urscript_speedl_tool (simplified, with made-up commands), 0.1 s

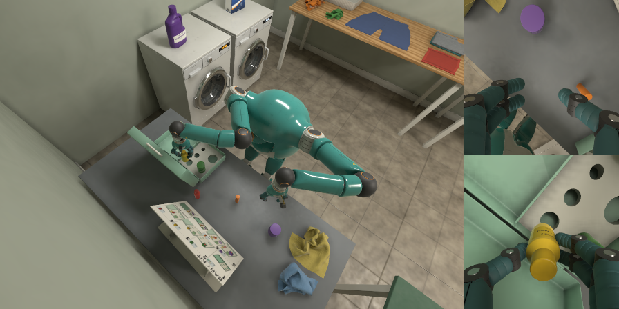R -216 1037 606, -1 100 0, 100 1 9, 29, tips 0 -23 145, 12 23 146, -12 22 146. L 228 947 333, 0 100 0, -99 0 -15, 41, tips 0 29 145, 12 -28 146, -12 -28 146. Base. Camera 1967, 4 86 51, 100 -5 0

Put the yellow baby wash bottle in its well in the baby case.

right: speedl(in_tool([-0.063, 0.062, 0.022, 0.00, 0.00, 0.00]), a=5)
right: rq_move(227)
right: set_thumb([0.000, 0.000, 0.000])
right: set_index([0.000, 0.000, 0.000])
right: set_middle([0.000, 0.000, 0.000])
left: speedl(in_tool([0.000, 0.000, 0.000, 0.00, 0.00, 0.00]), a=5)
left: rq_move(172)
left: set_thumb([0.000, 0.000, 0.000])
left: set_index([0.000, 0.000, 0.000])
left: set_middle([0.000, 0.000, 0.000])
set_base([0.000, 0.000, 0.00])
